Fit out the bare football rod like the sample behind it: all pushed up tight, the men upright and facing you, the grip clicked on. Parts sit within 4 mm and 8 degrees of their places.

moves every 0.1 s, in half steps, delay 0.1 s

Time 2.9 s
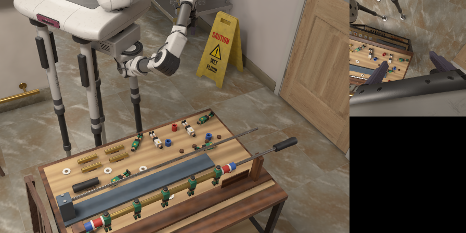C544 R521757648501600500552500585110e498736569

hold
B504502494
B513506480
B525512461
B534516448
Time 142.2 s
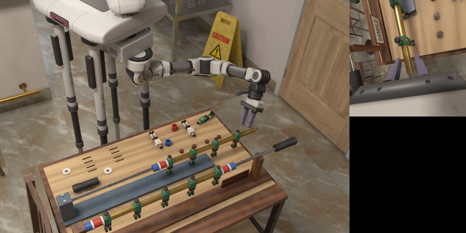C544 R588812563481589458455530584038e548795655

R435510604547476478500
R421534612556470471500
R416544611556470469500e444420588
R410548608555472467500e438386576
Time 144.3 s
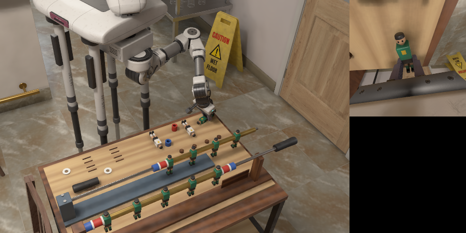C544 R552846607526594523435499576024e530775682

hold
hold
R500478500
R502452498498498500500e493484505
R511426496489492496500e479480517
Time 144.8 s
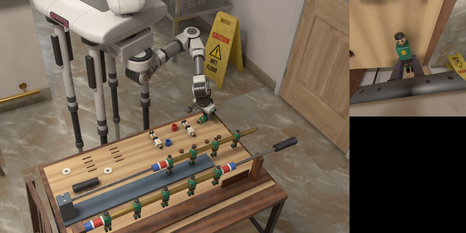C544 R553842607526594523434500576023e529773683

R525414494477486494500e464486530
R549424488463476490500e459508539
R573442480449468487500e461540540
R586468474441462490500
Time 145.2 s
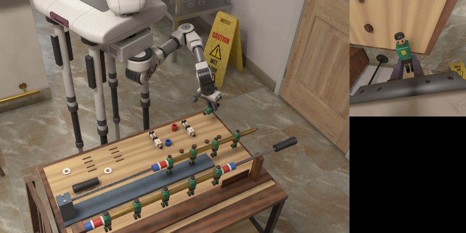C544 R561827604530595505424521562023e522775690

R590482473439460491500
R589492469438462495500
R589498467435462499500
R587502465435464503500
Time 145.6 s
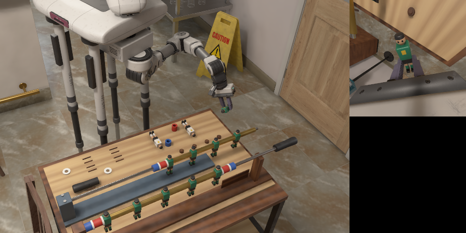C544 R579825598535589473413542525023e518791693

R588506463434464505500
R586508458434468509500
R583510456433470513500
R580510451432472515500
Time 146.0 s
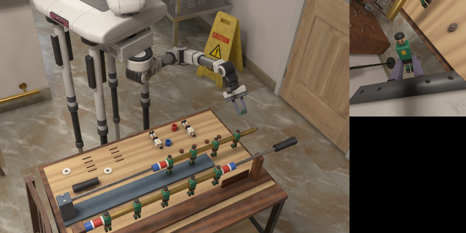C544 R597826590540572444409539485023e517811689

R578510447434474519500
R576512438433478521500
R567516432437482522500
R543518426451488516500
